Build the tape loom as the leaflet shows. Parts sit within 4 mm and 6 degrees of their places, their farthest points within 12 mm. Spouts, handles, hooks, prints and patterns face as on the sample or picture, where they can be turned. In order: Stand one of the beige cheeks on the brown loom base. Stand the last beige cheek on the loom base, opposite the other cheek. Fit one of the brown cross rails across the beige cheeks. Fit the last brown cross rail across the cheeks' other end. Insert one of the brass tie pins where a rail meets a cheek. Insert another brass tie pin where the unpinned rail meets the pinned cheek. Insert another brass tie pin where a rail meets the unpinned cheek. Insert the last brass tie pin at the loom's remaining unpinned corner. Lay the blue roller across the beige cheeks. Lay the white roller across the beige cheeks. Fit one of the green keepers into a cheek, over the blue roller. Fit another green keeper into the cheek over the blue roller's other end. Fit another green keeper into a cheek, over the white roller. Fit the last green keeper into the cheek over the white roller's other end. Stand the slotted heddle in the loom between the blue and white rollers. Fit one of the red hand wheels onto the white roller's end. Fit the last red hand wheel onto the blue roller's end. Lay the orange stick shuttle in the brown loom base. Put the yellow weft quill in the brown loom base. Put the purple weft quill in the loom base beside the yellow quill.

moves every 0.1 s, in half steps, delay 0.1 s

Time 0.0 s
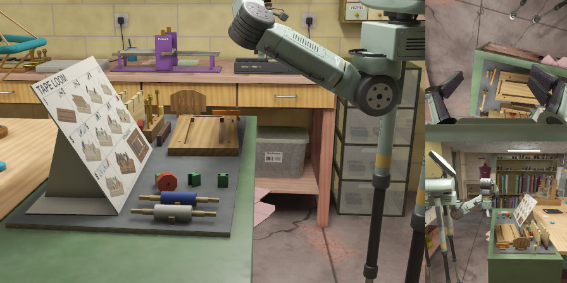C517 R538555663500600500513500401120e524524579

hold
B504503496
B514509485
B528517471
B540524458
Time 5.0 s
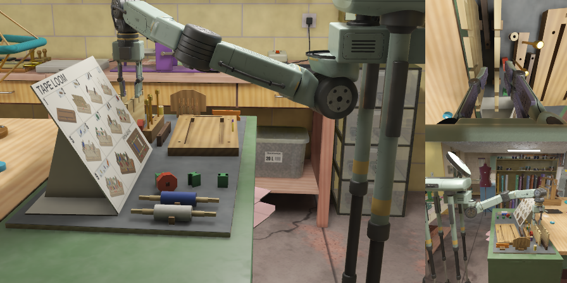C517 R437575628500600500600500491034e491535559

R506516499
R503526500
R500534500
R500536500
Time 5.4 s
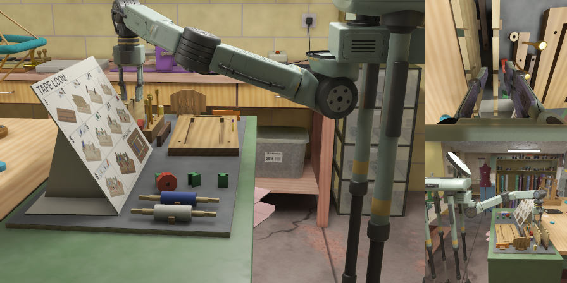C517 R438579628500600500600500491034e491536557

R500530500
R500522500
R500514500
hold
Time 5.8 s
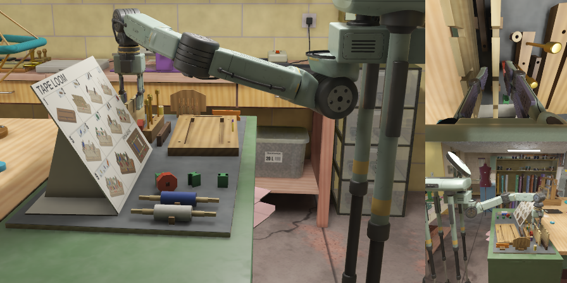C517 R438585628500600500600500491034e490539556

hold
R500498500500500500466
hold
R500500500
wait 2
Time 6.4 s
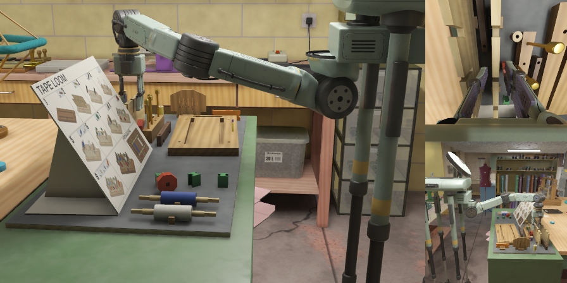C517 R438585628500600500600500491034e490540556

hold
hold
hold
hold
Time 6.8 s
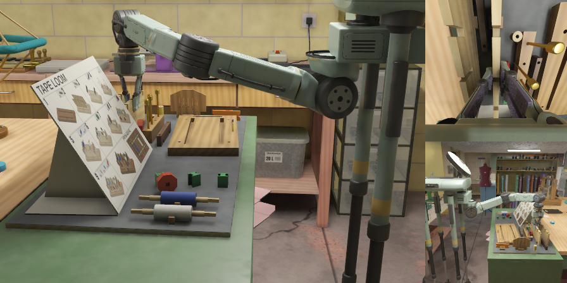C517 R438586628500600500600500491011e490540556

hold
hold
hold
R500498500
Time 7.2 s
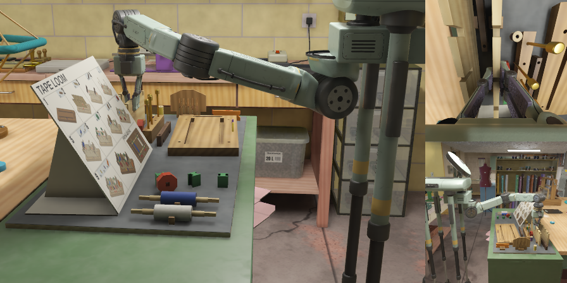C517 R438586628500600500600500491011e490540556

R500486500
R500466500
R503436500
R503412500
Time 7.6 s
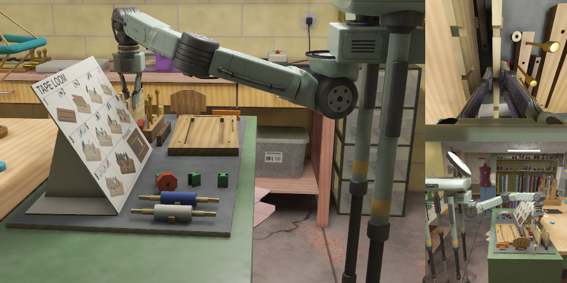C517 R437583627501600500600500491011e490538556

R510394497500498500500
R516388495500496500500
R527394490499496502500
R537410487
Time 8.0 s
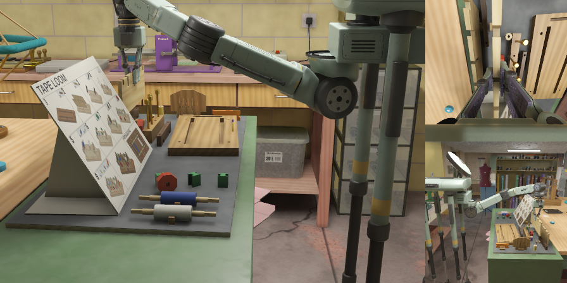C517 R439562627500600500600500492011e494529560

R552434481500498500500
R564458478
R578490473500496500500
R587516470
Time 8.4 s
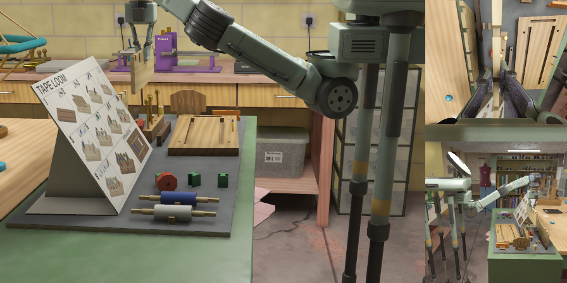C517 R450547623499600500600501494011e499521555

R593538469500496497500
R593552469
R587566470500498497500
R579576471500498497500
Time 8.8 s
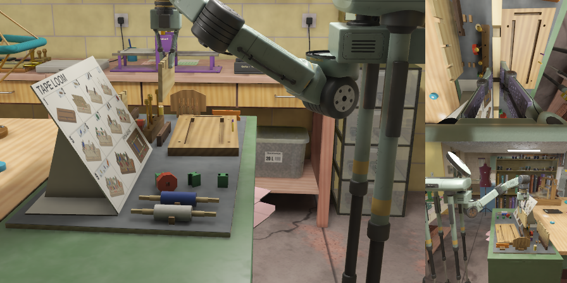C517 R469553617499600500600501497011e504521539

R558578479
R540576487501498498500e507524463
R520562493
R510546497
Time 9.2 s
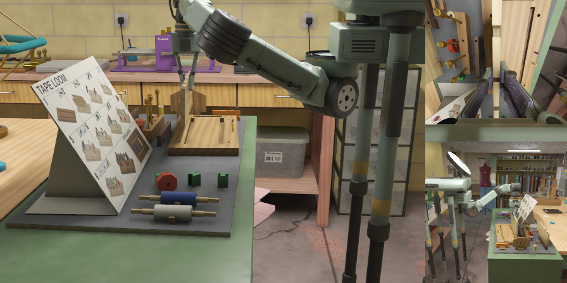C517 R482569613499600500600501498011e507526528

R503528500
R500514500
R500506500
hold
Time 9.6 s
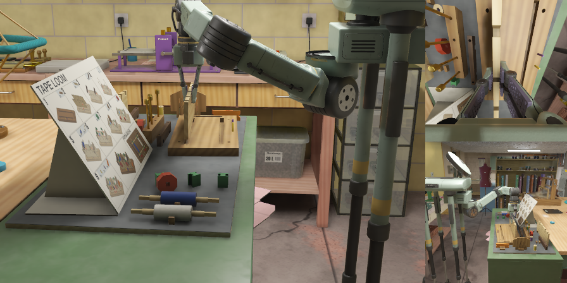C517 R483576612500600500600500498011e506529526

hold
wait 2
R499502502500500497500
R497506500
R497510500500500497500
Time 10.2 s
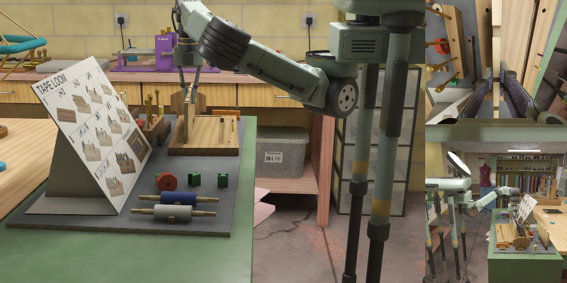C517 R483577612500600500600500498011e506529526

R500510500
R500512500
R500512500
R500514500
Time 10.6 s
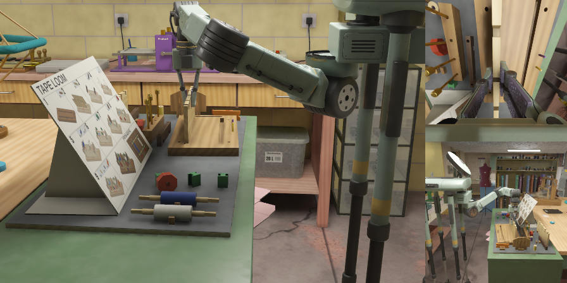C517 R482580612501600500600499498011e505531526

R500520500
R500526500
R500532500
R500536500
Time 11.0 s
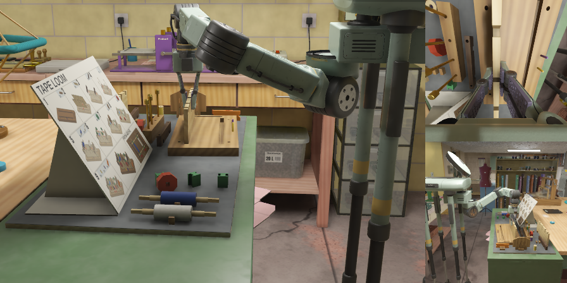C517 R482581612501600501600499498011e505531525

R499536502
hold
hold
R500512500
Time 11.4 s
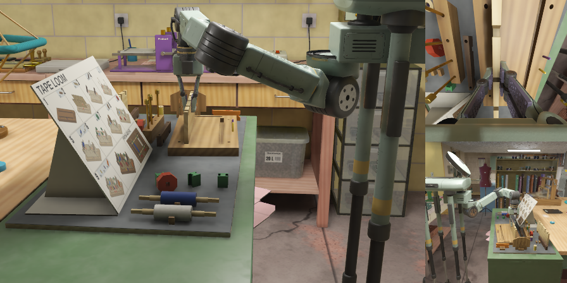C517 R482583612501600500600499498011e505532526

R500502500500500500512
R500500500
hold
hold
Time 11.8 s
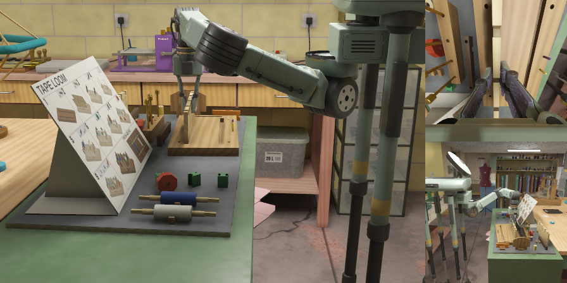C517 R482583613500600500600500498018e505532525

R500496500
R500486500
R500472500
R499454502
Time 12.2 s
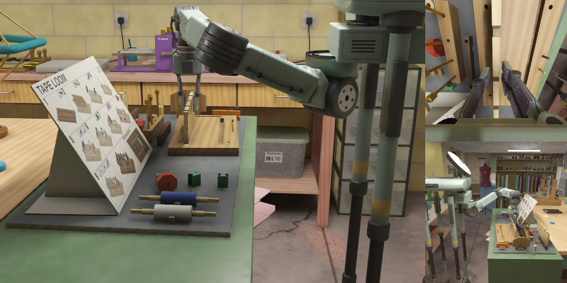C517 R482582612501600500600499498023e505532525

R493442502
R471446509
R444458515500502500500
R419472522500504500500
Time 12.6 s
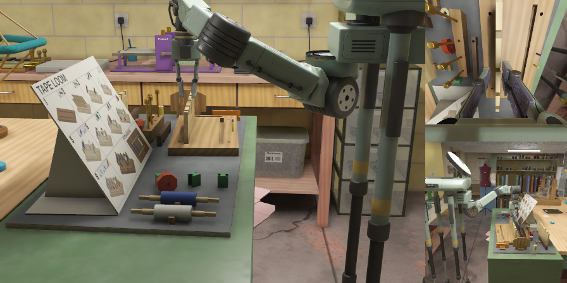C517 R480571613501600501600499498023e506527528

R404482526499504502510
R397490528499504502500
R395496531
R397500528499504502500
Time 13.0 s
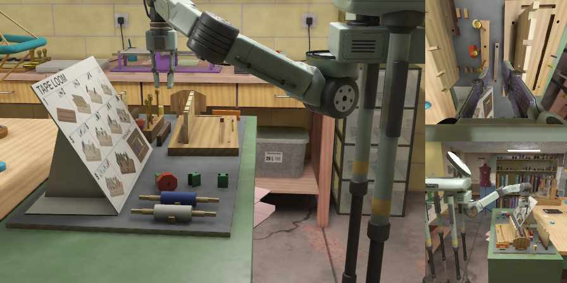C517 R461566618501600500600499495029e499528540

R394500528
R399504529500504503500
R401510529
R414520526499504504500
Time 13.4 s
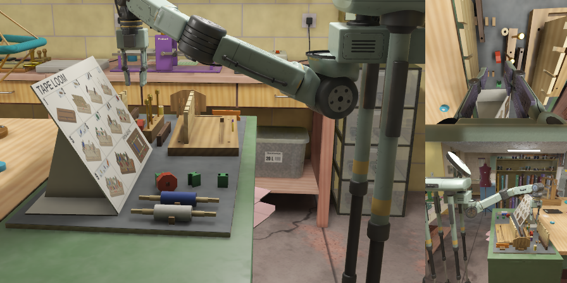C517 R439566624502600500600498493033e493531558

R431526519
R457530511
R476532505
R490526503
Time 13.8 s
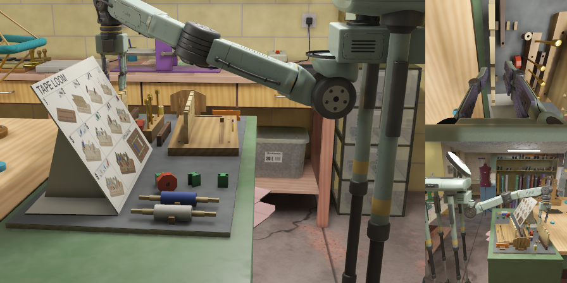C517 R425571629501600500600499491033e491535573

R497516500
hold
R500502500
hold
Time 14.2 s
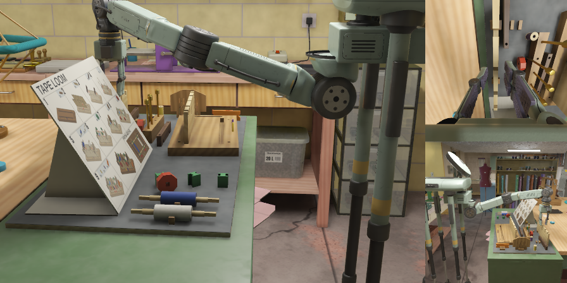C517 R424575629500600500600500491033e490537572

hold
R498508499
R498516499
R498528499
R498532499
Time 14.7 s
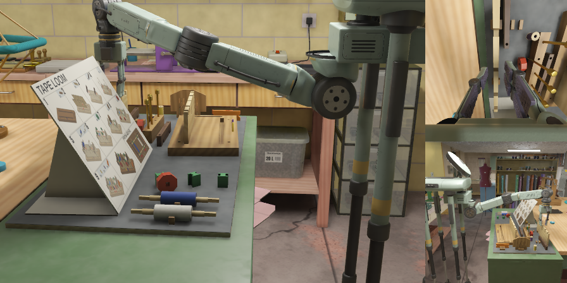C517 R423576629500600500600500491033e490537572

R500534497
R500530500
R502524501
R500512500
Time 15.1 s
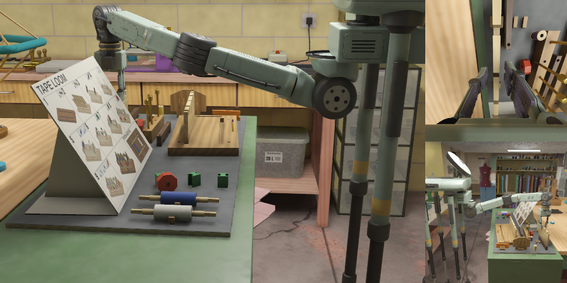C517 R423583628500600500600500491033e489540569

hold
R500502500
R500502500501500498467
hold
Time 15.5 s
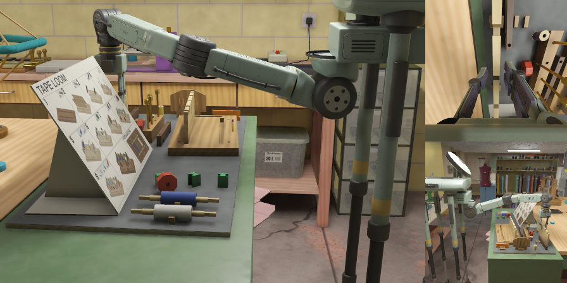C517 R423585628500600500600500491033e488541569

hold
hold
hold
hold
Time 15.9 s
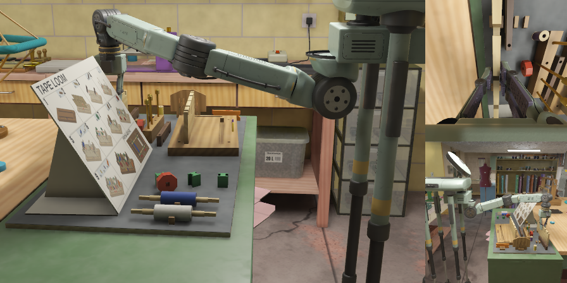C517 R423585628501600500600499491012e488541569

hold
hold
hold
hold
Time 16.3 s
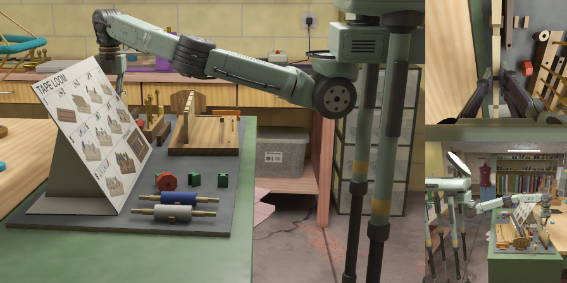C517 R423585628500600500600500491011e488541569

R500498500
R500486500
R500466500
R504436501
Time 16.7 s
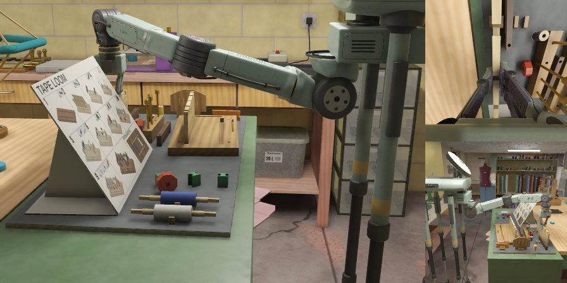C517 R423584628501600500600499491011e488541569

R510410500
R524400495499498502500
R537402490
R557414487500498500500
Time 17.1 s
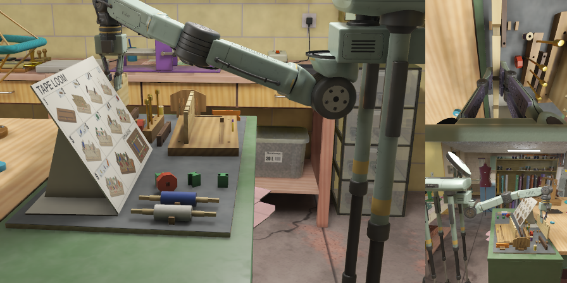C517 R425568628500600500600500492011e491533572

R574428485
R592442481500498500500
R603456479
R608472476501498498500
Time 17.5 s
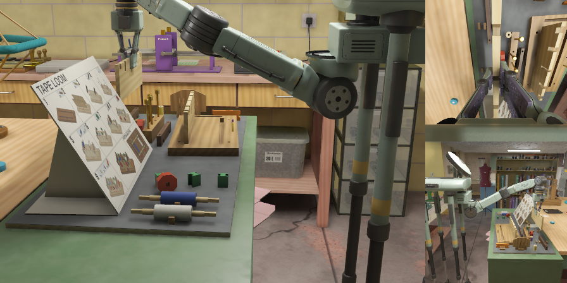C517 R440552625499600500600501493011e496524562

R610484477
R614494478500496497500
R614500478
R611510478500498497500e523504440
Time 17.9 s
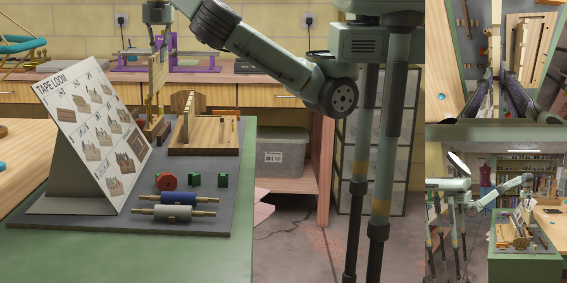C517 R464548620498600500600502495011e503519545

R610518477500498497500e512522444
R610528477e512522447
R606536479500498497500
R593552482501496498500
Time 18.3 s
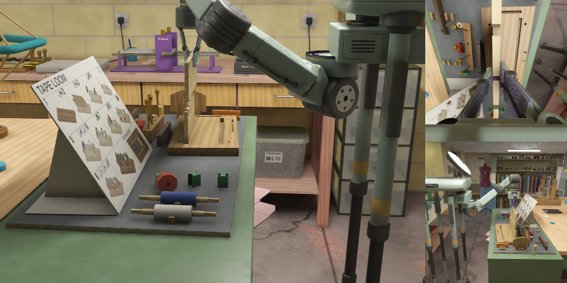C517 R487552615498600500600502496011e507521533

R580566483
R560576487
R536574495
R518562499
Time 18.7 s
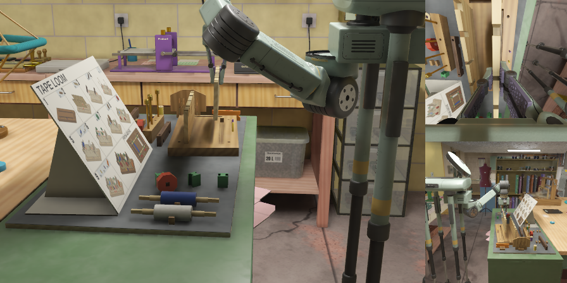C517 R504565612498600500600502498011e510525524

R507546498
R501528498
R500514500
R499504502
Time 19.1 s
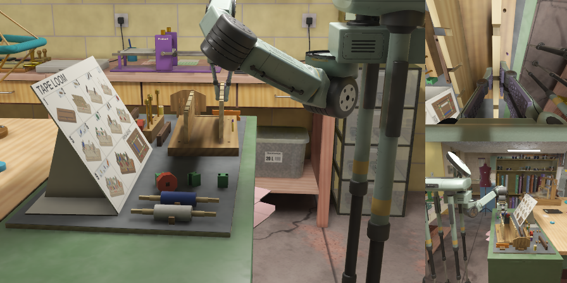C517 R506576612499600500600501498011e509529522

hold
R500500500
hold
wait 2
R500502500
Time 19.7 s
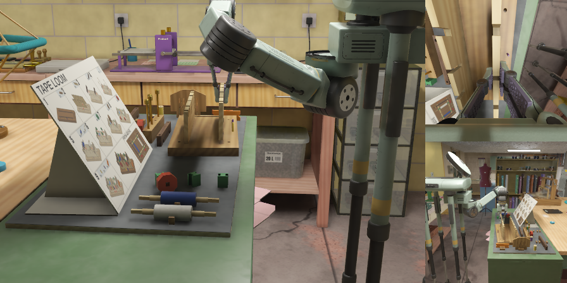C517 R506576612499600500600501498011e509529522

R501506498500498497500
R501510498
R500510500
R500512500
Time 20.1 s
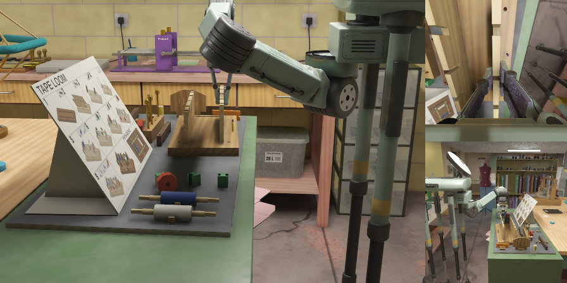C517 R506578612500600500600500499011e509530522

R500514500
R500516500
R500520500
R500524500
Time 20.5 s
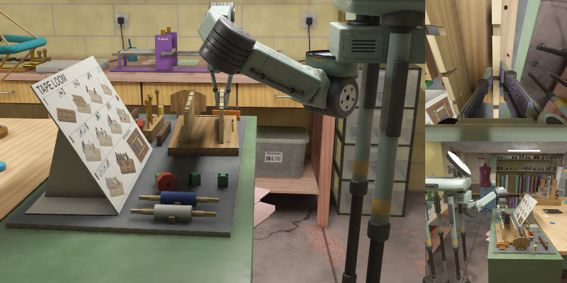C517 R506580612500600500600500499011e508530522

R500530500
R500532500
R500530500
hold
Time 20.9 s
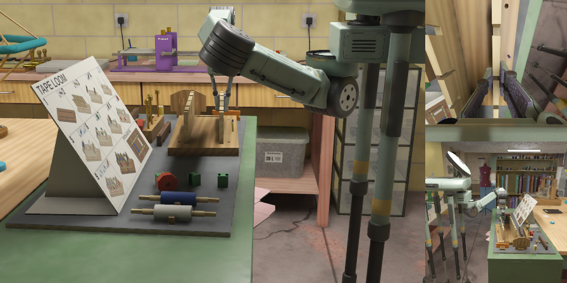C517 R506583612500600501600500499011e508532522

hold
R500514500
R500502500500500500512
R500500500
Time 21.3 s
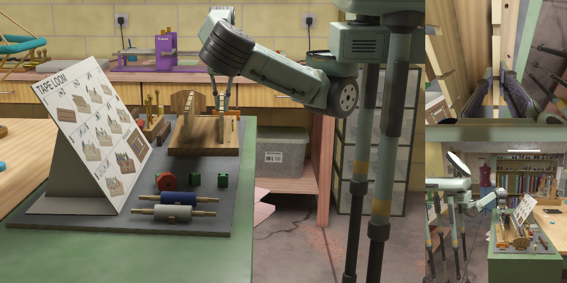C517 R506583612500600501600500499011e508532521

hold
hold
R500496500
R500486500
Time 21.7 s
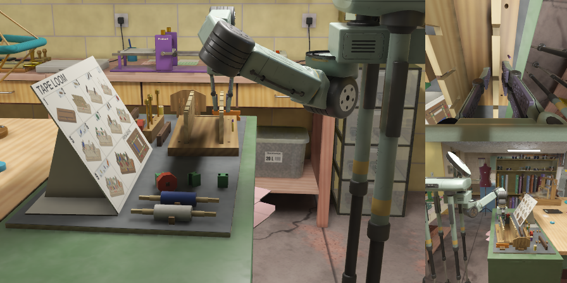C517 R506583612500600501600500499023e508532521

R500470500
R497452500
R491440506
R467444521
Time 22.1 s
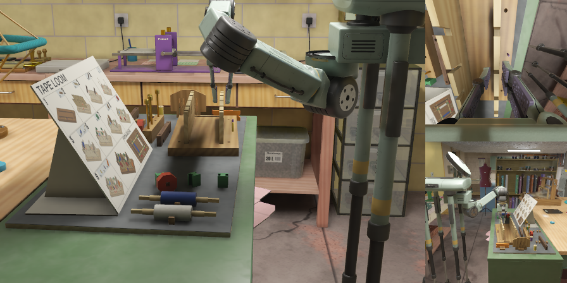C517 R506575612500600501600500499023e509529522

R441452536
R421466549
R409476555500500500512
R404484558
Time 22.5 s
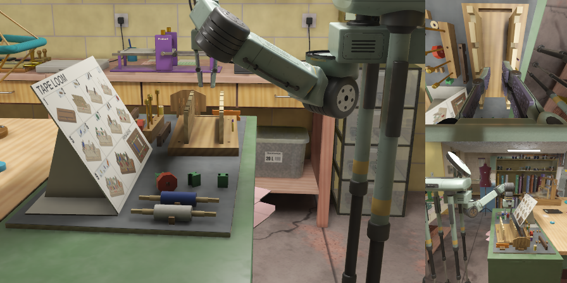C517 R493566620500600501600500499023e506525530

R403490560499502502500
R403492560
R403492560
R401494559
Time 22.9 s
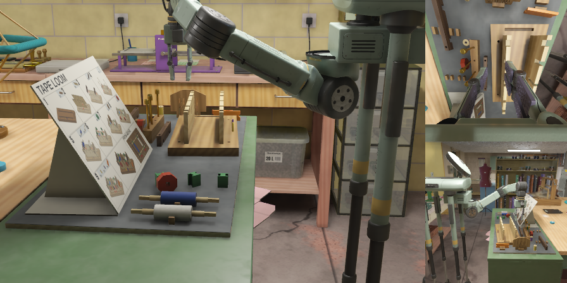C517 R472563632501600500600499498035e499525547

R403500560
R401510559500502503500
R404522558
R409536555
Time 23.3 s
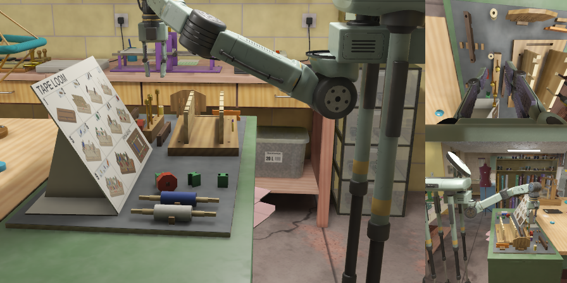C517 R452563644501600500600499497035e494527566

R419550549
R436566539500502503500
R450578530
R464584521
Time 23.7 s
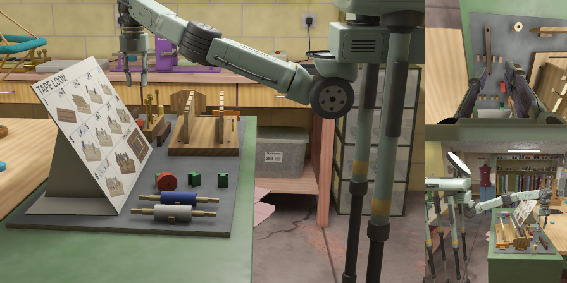C517 R437574654501600500600499496035e492535585

R478580513
R488566506
R496546502
R499528502
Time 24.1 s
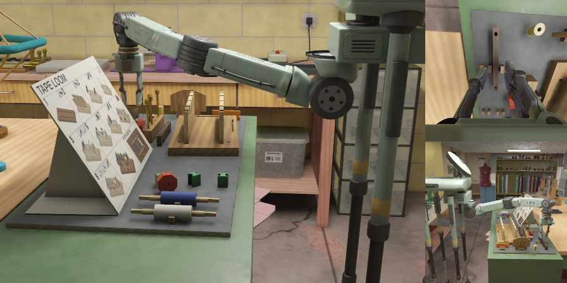C517 R432589656501600500600499496035e490543588

R500516500
hold
hold
hold
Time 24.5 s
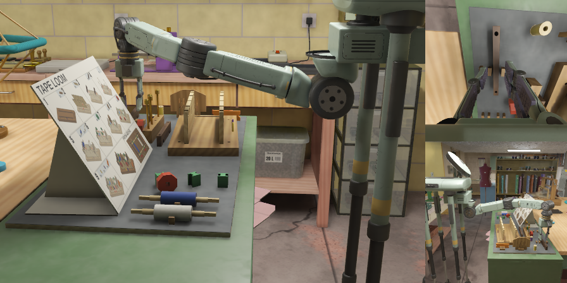C517 R432592656500600500600500496035e489545587

R500508500
R500518500
R500526500
R500526500
R500520500
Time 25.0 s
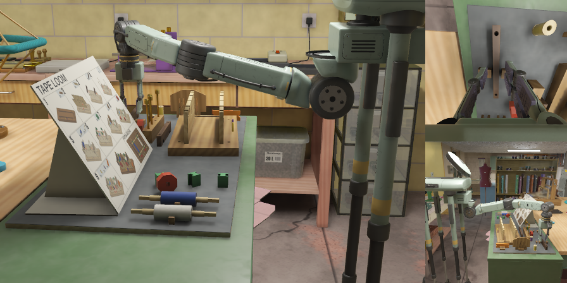C517 R432596656500600500600500496035e488546586

R500514500
R500508500
hold
hold
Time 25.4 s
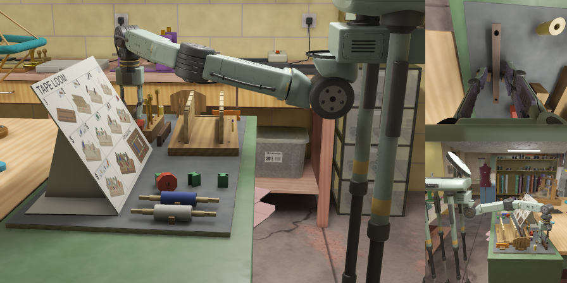C517 R432599656500600500600500496035e488548586

R500500500500500500472
hold
hold
hold
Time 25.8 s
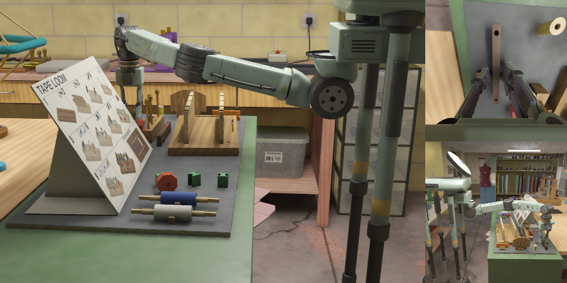C517 R432599656500600500600500496024e488548586

hold
hold
hold
hold
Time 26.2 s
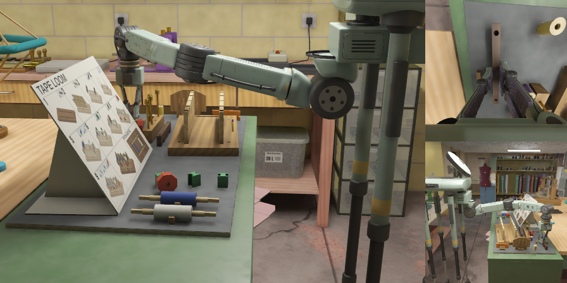C517 R432599656500600500600500496012e488548586

hold
hold
R500492500
R500480500
